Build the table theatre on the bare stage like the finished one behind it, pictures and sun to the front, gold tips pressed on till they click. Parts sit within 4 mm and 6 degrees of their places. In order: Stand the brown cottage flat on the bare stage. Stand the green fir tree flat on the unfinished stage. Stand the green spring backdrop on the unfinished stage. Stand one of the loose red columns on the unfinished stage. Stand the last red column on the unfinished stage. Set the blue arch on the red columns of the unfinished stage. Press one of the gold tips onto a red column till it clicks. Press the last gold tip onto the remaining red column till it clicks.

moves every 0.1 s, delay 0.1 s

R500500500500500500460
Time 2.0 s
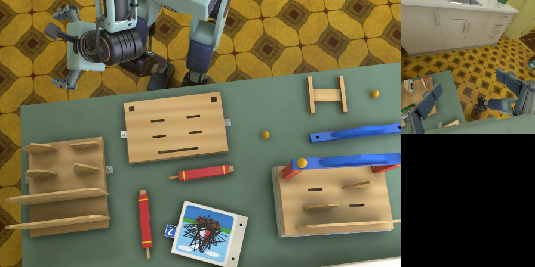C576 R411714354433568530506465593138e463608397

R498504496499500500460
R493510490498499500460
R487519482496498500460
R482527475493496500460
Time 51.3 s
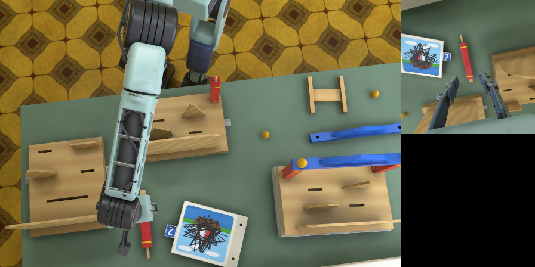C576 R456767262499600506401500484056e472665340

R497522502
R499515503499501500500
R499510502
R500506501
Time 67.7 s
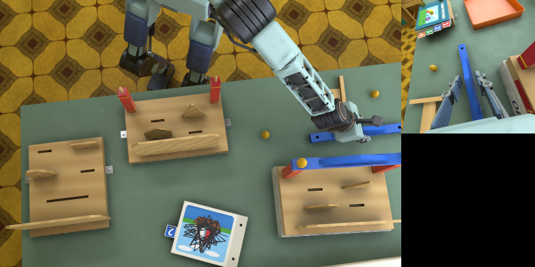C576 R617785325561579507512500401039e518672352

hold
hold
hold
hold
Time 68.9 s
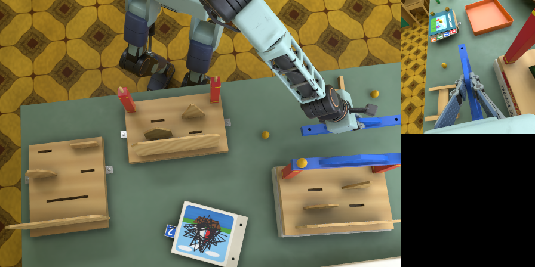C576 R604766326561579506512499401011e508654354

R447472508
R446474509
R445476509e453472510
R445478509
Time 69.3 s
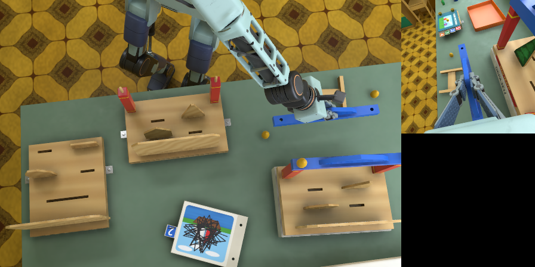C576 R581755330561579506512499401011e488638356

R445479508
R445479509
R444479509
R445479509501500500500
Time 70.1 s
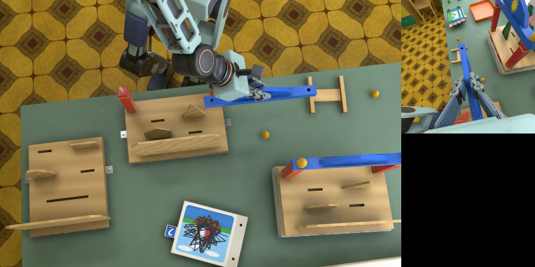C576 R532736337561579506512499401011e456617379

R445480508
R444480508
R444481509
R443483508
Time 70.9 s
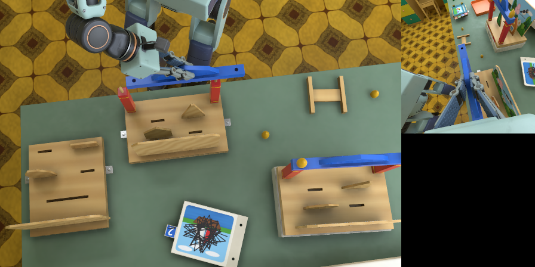C576 R484722345561579507512499401011e452608404

R476509503
R488511501e486505495
R495509500
R499507500
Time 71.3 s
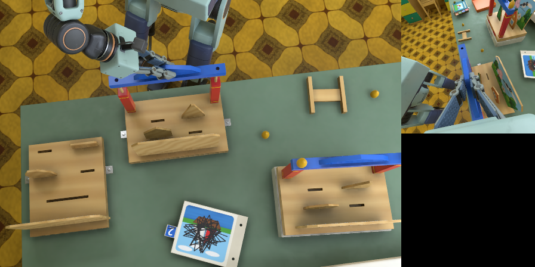C576 R475726346561579507512500401011e446609403

R500505501
R500502500
hold
hold
hold
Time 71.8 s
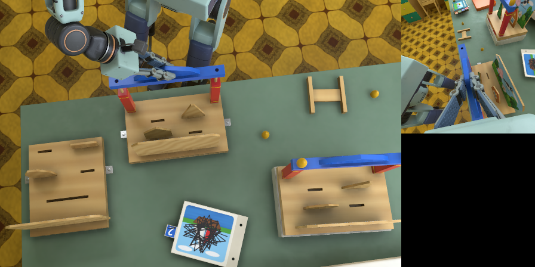C576 R475728346561579507512500401011e445610401

hold
R500501501
R500503501
R501504501
R501504501
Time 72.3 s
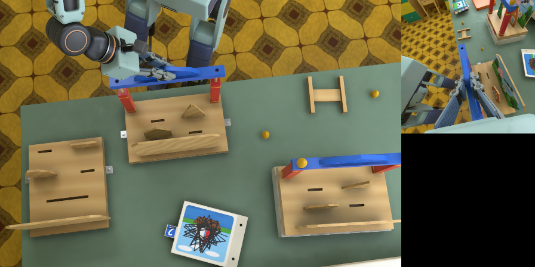C576 R475729346561579507512500401011e444610401

R501504501
R500505501
R500506500
R500506500
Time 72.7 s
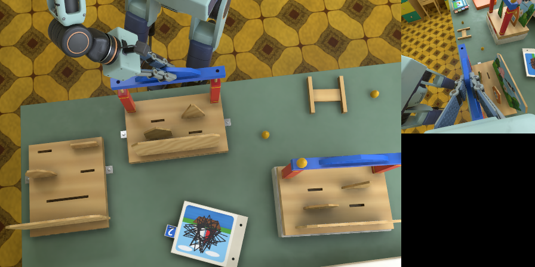C576 R475731347561579507512500401011e443611400

R500505500
R500505500
R500505500
R499505500
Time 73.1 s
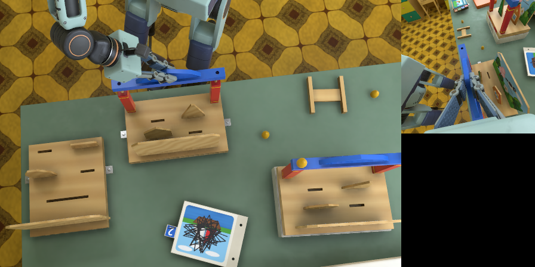C576 R475734346561579507512500401011e442612399

R499505500
R500505500
R500505500
R500506500
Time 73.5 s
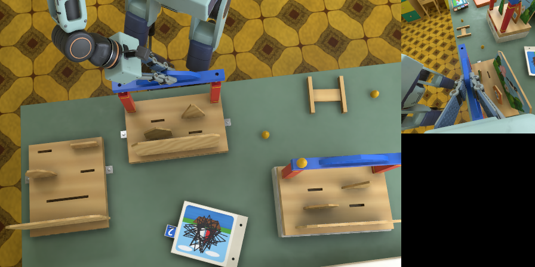C576 R475736346561579507512500401011e440613397

R500506500
R500505500
R500505500
R500505500
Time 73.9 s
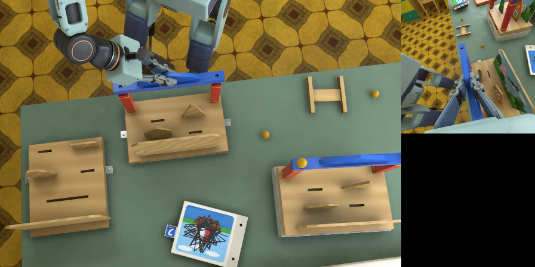C576 R475738346561579507512500401011e438614396

R500505500
R500505500
R500505500
R500505500
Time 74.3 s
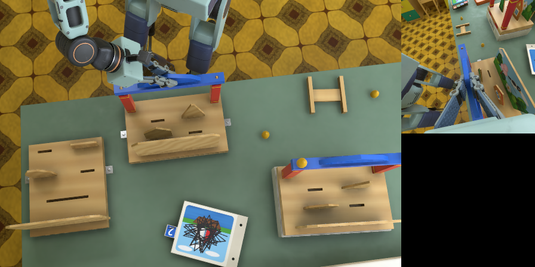C576 R475741346561579507512500401011e437615394

R500504500
hold
hold
hold
R500501500500500500525
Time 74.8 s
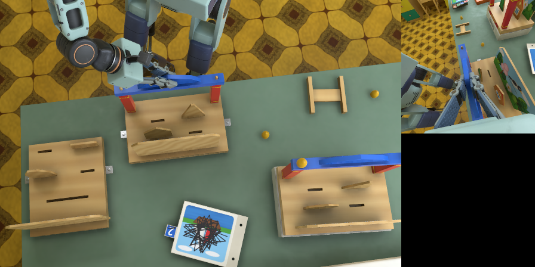C576 R475742346561579507512500401011e436616393

hold
hold
hold
hold
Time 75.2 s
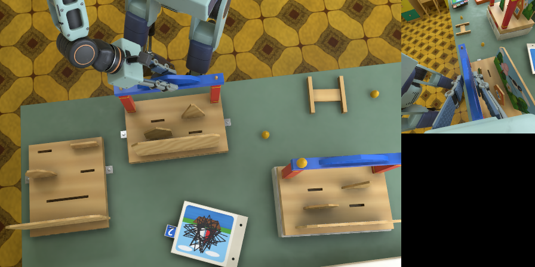C576 R475742346561579507512500401035e436616393

hold
hold
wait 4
R500489500
R501478500
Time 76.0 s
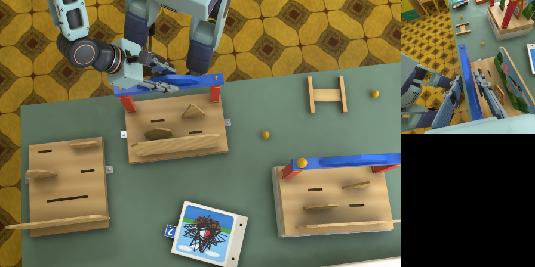C576 R475740346561579507512500401036e437615394

R508473501500499500500
R517473501
R532482500500498500500
R547491501500496499516
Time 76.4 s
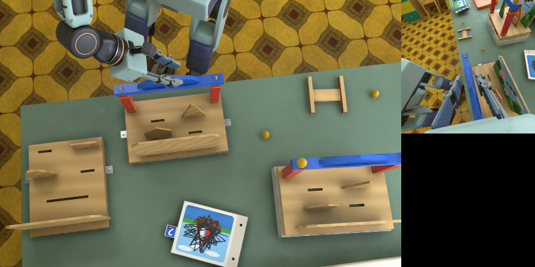C576 R480730347560579508513499401036e444611399

R555500501500495499500
R557506502500496499500
R558510502500496499500
R558512502500496499500e502509475
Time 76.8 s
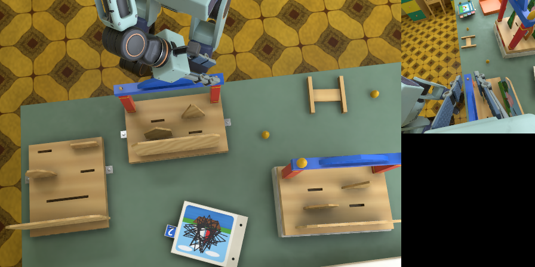C576 R504731347560579512520500402036e451610397

R560513502500496499500
R558514501500496499500
R558514501500496499500
R557514501500496499500
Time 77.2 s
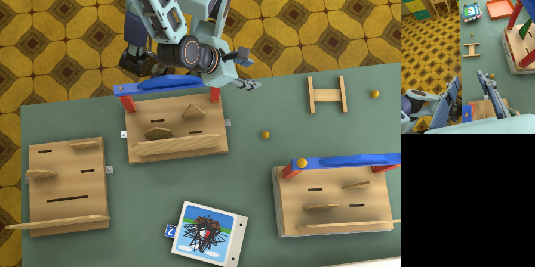C576 R531737348560578517527500404052e454615384

R557514501499496499500
R558515501499497499500
R559515501500497499500
R558514501500496499500
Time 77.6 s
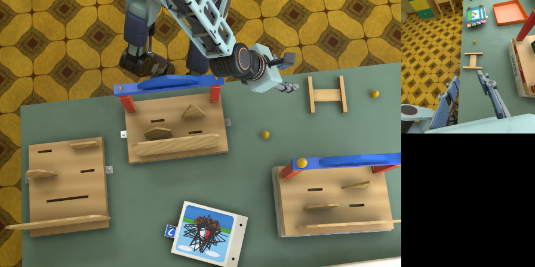C576 R556743349559578521533500406052e464622370

R557515501499496500500
R558515501499496500500
R557516501499496499500
R557517501500497499500
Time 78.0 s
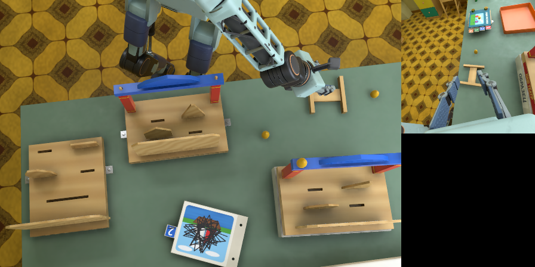C576 R582749350558578526540501408052e482632361

R556519501500497499500
R556521501499497499500
R555525502499497499500
R551528502499497499500
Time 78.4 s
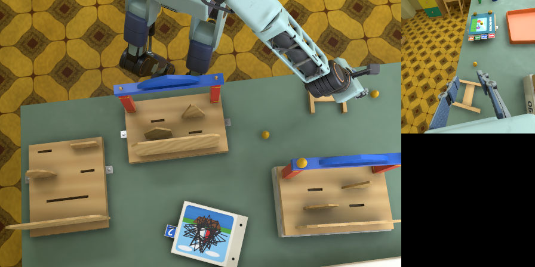C576 R607757351557577529545501411052e503645357

R546531502499497499500
R540533503499498500500
R527529502499499500500
R516522502
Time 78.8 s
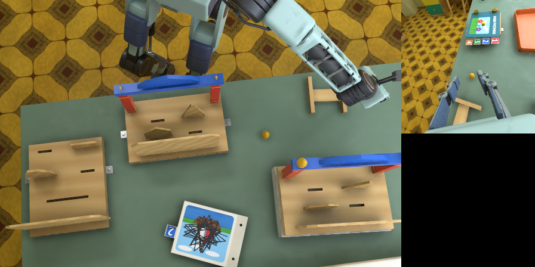C576 R626770353555577532550501413052e520662358

R508516500
R504512500
R502508500
R501505500
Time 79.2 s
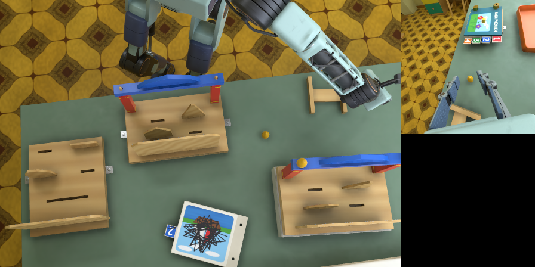C576 R629776354555577532549500413052e525670358

R501502500
hold
hold
R502508501
R504516503
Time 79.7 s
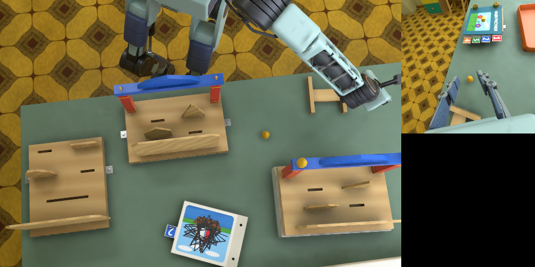C576 R629777354556577531549500413052e525671358

R506522504
R507522504
R505519504
R504514502
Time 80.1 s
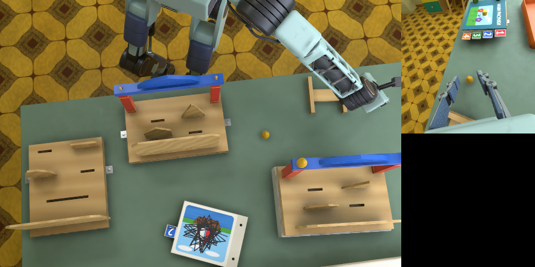C576 R632785355555577532549500413052e528678359

R503509502
R502507502
R501504501
R501503500
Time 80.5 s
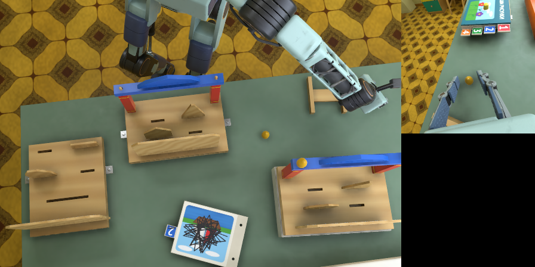C576 R633790356556577531549500413052e530682359

hold
hold
R499500500501500500460
R499500500501500500460
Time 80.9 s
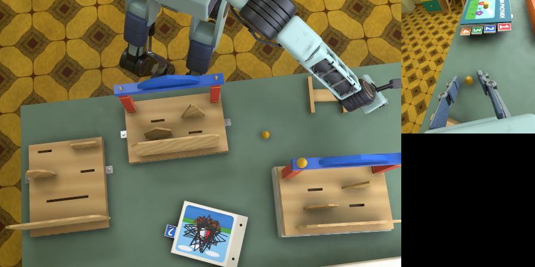C576 R633791356556577531549500413052e530683359

R500500500500500500460
R501500500500500500461
hold
hold
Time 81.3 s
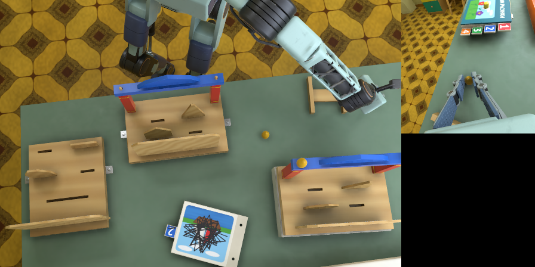C576 R633791356556577532549501413022e530683359

hold
hold
R498489500
R493478500e491480495
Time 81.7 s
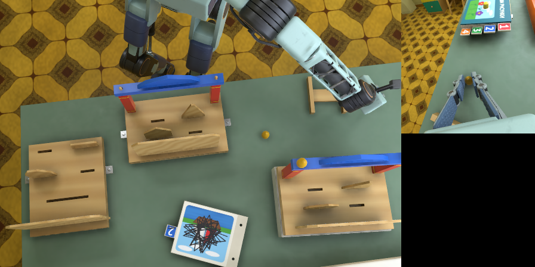C576 R633791356556577532549501413021e530683359

R479471498
R464470498
R453471497
R446474497
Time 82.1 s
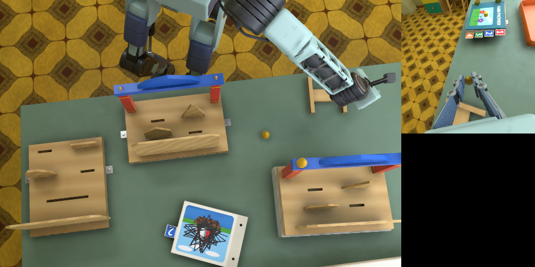C576 R622778355556577531549500413021e521670356

R443475497501499500500
R443476497
R442477497
R443478497
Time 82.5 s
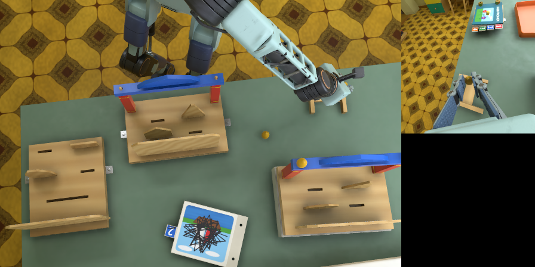C576 R597767354556577531549499413021e501653351

R443477497
R444477497
R443477497
R442477497e455476515
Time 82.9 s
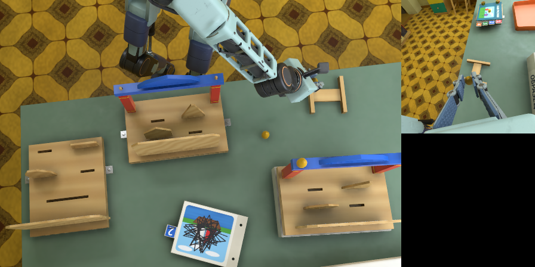C576 R572758353556577531549499413021e481641353

R443477497
R444477496
R443477496
R444477497
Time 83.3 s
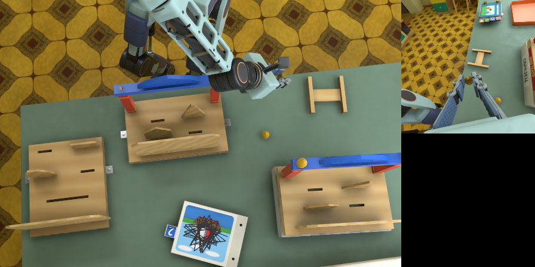C576 R547748351556577531549500413021e463629362

R443477497
R443477496
R446479496
R450482496
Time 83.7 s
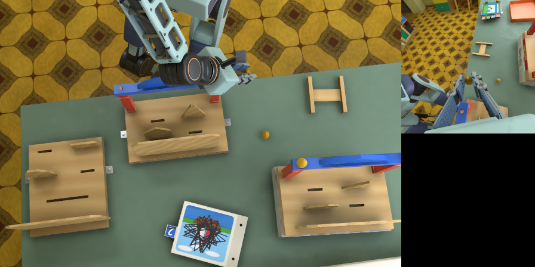C576 R522738350556577531549500413021e451620376

R461488497501499500500
R472495498
R484502498
R491505499
